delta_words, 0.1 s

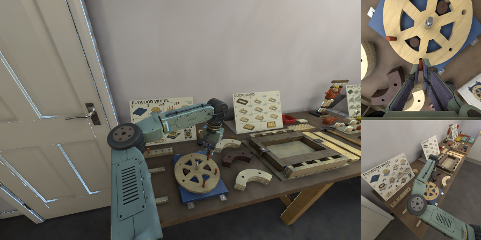R 152 449 464, 0 100 0, -79 0 61, 9. Base. Camera 535, 0 49 87, 100 0 0

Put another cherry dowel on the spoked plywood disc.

R down 4 tipaway 0 close 3 B500500500
